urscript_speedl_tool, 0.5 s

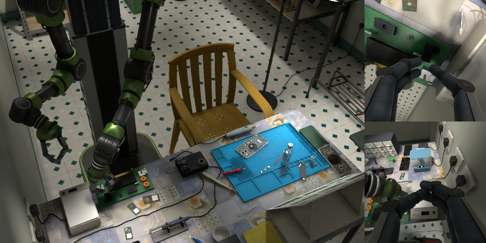R -446 1133 895, 34 58 -74, -91 0 -42, 0, tips 0 0 139, 12 0 144, -12 0 143. L -302 1331 914, 7 100 7, -72 9 -69, 13, tips 0 16 146, 12 -15 146, -12 -14 147. Base. Camera 1398, 1 72 70, 100 -1 0

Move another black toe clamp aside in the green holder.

speedl(in_tool([0.000, 0.000, 0.000, 0.00, 0.00, 0.00]), a=5) # right
rq_move(255) # right
set_thumb([0.000, -0.035, 0.017]) # right
set_index([0.000, 0.031, 0.015]) # right
set_middle([0.000, 0.031, 0.015]) # right
speedl(in_tool([0.020, 0.005, 0.059, 0.00, 0.00, 0.00]), a=5) # left
rq_move(228) # left
set_thumb([0.000, 0.000, 0.000]) # left
set_index([0.000, 0.000, 0.000]) # left
set_middle([0.000, 0.000, 0.000]) # left
set_base([0.000, 0.000, 0.000])
